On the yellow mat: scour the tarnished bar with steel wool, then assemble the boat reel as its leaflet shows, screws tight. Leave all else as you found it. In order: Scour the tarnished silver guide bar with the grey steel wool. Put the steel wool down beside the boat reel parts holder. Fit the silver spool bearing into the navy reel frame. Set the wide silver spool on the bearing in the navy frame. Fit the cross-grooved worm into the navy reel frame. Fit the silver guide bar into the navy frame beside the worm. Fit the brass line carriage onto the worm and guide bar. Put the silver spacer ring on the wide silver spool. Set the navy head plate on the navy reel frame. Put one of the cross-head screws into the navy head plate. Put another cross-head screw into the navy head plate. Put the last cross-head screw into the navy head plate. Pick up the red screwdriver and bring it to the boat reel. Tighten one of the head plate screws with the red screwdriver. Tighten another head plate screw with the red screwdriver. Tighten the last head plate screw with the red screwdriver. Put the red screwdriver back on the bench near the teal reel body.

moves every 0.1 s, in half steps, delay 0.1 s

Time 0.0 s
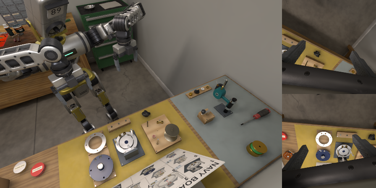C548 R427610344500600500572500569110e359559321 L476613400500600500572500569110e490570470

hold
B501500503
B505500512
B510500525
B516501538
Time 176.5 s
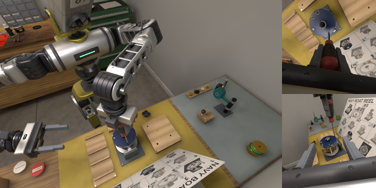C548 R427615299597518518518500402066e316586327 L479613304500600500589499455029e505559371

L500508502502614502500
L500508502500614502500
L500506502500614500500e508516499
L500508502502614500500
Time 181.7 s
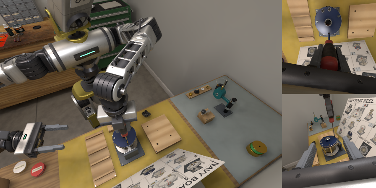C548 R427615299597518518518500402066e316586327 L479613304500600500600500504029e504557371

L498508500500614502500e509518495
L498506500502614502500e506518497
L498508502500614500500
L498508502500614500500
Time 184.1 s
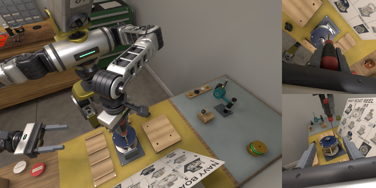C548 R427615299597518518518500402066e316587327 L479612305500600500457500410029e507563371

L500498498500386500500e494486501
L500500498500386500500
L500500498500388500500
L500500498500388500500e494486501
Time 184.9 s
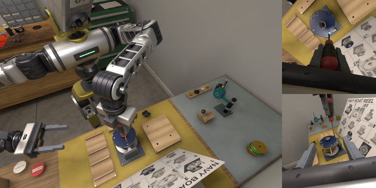C548 R427615299597518518518500402066e316586327 L479612304500600500594500466029e505559371

L502500500500386500500
L502500500500386500500e492484503
L502498500500386500500
L500498502500388498500
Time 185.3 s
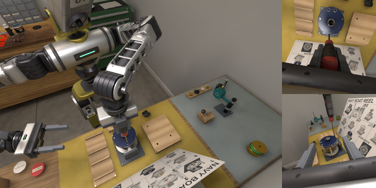C548 R427615299597518518518500402066e316586327 L480612304500600500588500547029e504556372

L500500502500388500500e492482503
L502500502500386500500
L502498502500386500500
L500500502500386498500e487482505
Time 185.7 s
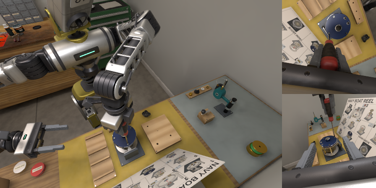C548 R427615299597518518518500402066e316586327 L480612304500600500524500597029e502552373

L500502502500392500500
L500508500498416500500
L500514500500452500500
L500510500500516500500e498502498
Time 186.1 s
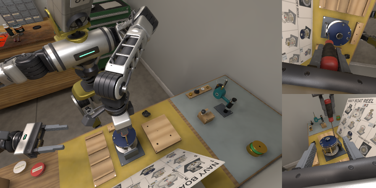C548 R427615299597518518518500402066e316586327 L480613304500600500457500590029e500549373

L500508498500576500500e506510499
L500508498500608500500e512518497
L500508498500614500500e515522495
L500508498500614502500e513520493
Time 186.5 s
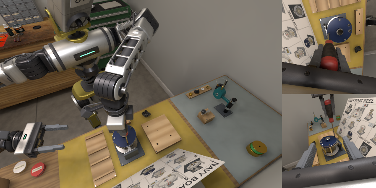C548 R427615299597518518518500402066e316586327 L480613304500600500509500600029e501551373

L500508498500614500500
L498508498500614500500
L498508498500616500500e509520495
L500508498502616502500e507518495
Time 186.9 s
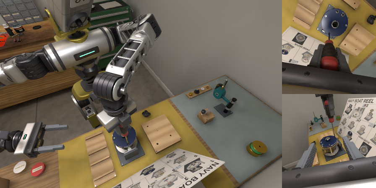C548 R427615299597518518518500402066e316586327 L479613304501600500579500561029e503554372

L498508498502614502500e508518497
L498508500500614502500e510518497
L498508500500614500500e508518497
L498508500500614500500e508518497
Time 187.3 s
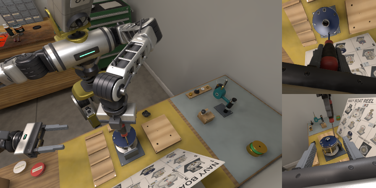C548 R427615299597518518518500402066e316586327 L479613304500600500599500484029e504557371

L498506500502614502500e508520497
L500508500502614502500
L500508502500614502500e508514497
L500508502500614502500e508510501
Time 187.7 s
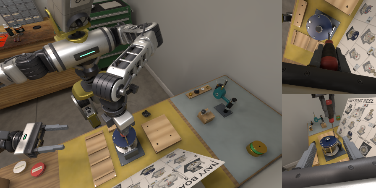C548 R427615299597518518518500402066e316586327 L479613304500600500556500417029e506561371

L500508502500616500500e506512499
L500508500502616500500e504516498
L500508500502614500500e506516501
L500508502500614500500e506512499
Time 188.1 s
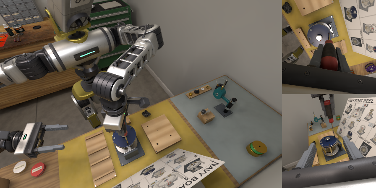C548 R427615299597518518518500402066e316587327 L479613304500600500477500403029e507562371

L502508502500614502500
L502508500502614502500
L502508500502606500500
L500506500500570500500
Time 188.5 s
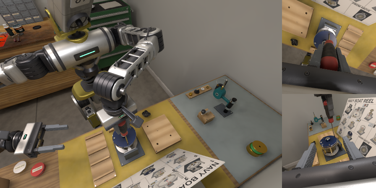C548 R427615299597518518518500402066e316587327 L479613305500600500414500450029e508565370

Le504500502
hold
hold
L500498500500482500500
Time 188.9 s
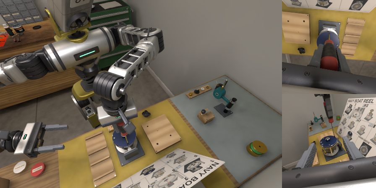C548 R427615299597518518518500402066e316586327 L479613305500600500405500468029e508565370

L500490500500458500500
L500488500500428502500
L498492500500402500500e494486501
L500498498500390500500e494484501
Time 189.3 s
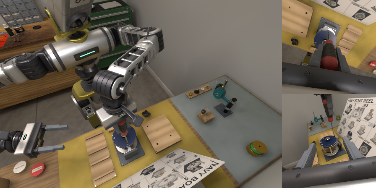C548 R427615299597518518518500402066e316586327 L479612305500600500424500434029e508565371

L500500498500388500500
L500500498500386500500
L500500498500386500500e494488501
L498500498500386500500
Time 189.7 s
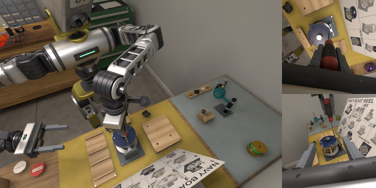C548 R427615299597518518518500402066e316586327 L479612304500600500497500400029e507563371

L500498498500386500500
L500498498500386500500e494486501
L502500498500386500500
L500500500500388500500
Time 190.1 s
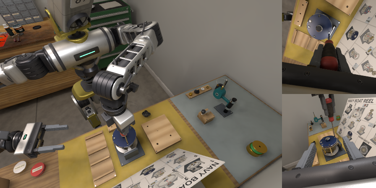C548 R427615299597518518518500402066e316587327 L479612304500600500573500431029e506560371

L500500500500388500500e494486503
L502500500500386500500
L502498500500386500500e492482503
L502500500500386500500
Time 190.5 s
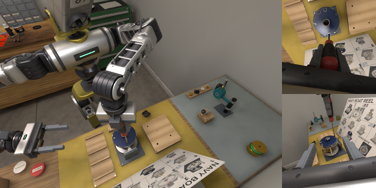C548 R427615299597518518518500402066e316587327 L479612304500600500600500507029e504557371

L502498500500386500500
L502500502500386500500e492482503
L502500502500386500500
L500500502500388500500
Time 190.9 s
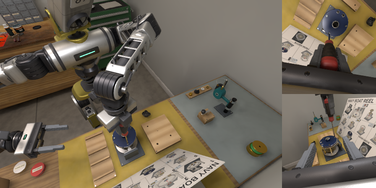C548 R427615299597518518518500402066e316587327 L480612304500600500561500579029e503554372

L500500500500388500500e488482503
L500498502500386498500
L500500502500390498500
L500508502500416500500
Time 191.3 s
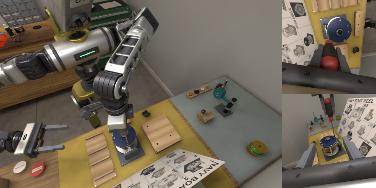C548 R427615299597518518518500402066e316586327 L480612304500600500483500599029e500550373

L500514500500452500500
L502512500498516500500e504502500
L500508500500576500500e506510499
L500508498500604500500e510516497
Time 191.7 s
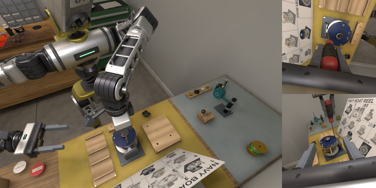C548 R427615299597517518518500402066e316586327 L480613305500600500469500595029e500549373

L500508498502610500500e513520495
L500508498500612500500e513520495
L500508498500612502500e512520497
L500508498500612502500e511520493
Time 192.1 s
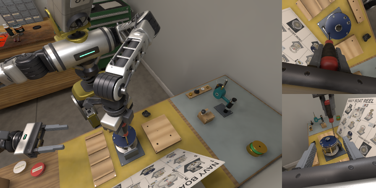C548 R427615299597518518518500402066e316586327 L479613304500600500546500589029e502552372

L498508498500612500500e511520495
L498508498500612500500e511520495
L498506498500612500500e508518497
L500506498502612502500
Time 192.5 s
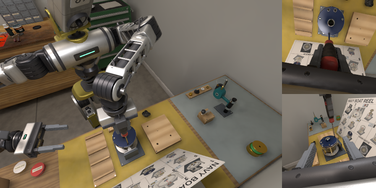C548 R427615299597517518518500402066e316587327 L479613304501600500596499529029e504556372

L500506498500612502500
L498506500500612502500e508514497
L498506500500612500500
L498506500500612500500
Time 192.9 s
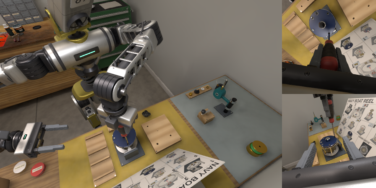C548 R427615299597518518518500402066e316587327 L479613304500600500588500452029e505559371

L498506502500606500500e508512501
L500506500500570502500
L500506500500532502500
hold
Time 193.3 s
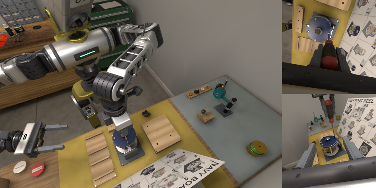C548 R427615299597518518518500402066e316587327 L479613304500600500547500412029e506561371

L498506500500506500500
L498506500500510500500
L498506500500538500500
L500506500500570500500
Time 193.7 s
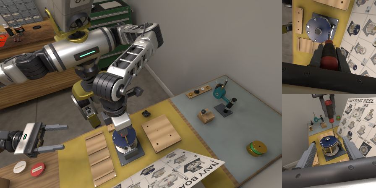C548 R427615299597518518518500402066e316587327 L479613304500600500543500410029e506561371

L500506502500586502500e506506501
L500506502500584502500
L498506500500558500500
hold
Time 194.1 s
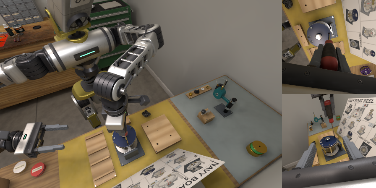C548 R427615299597518518518500402066e316587327 L479613304500600500492500400029e507562371

hold
L500506500
L500504500500504500500
L500488500500488500500
L500474500500466500500
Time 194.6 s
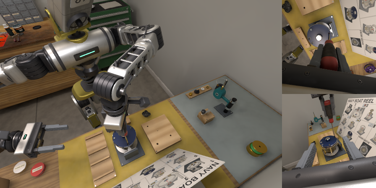C548 R427615299597518518518500402066e316587327 L479613304500600500489500401029e507563371

L500472504500434500500
L501488508500412500500e501482508
L503498514500402500500e509482513
L504500520500398500500e514482518
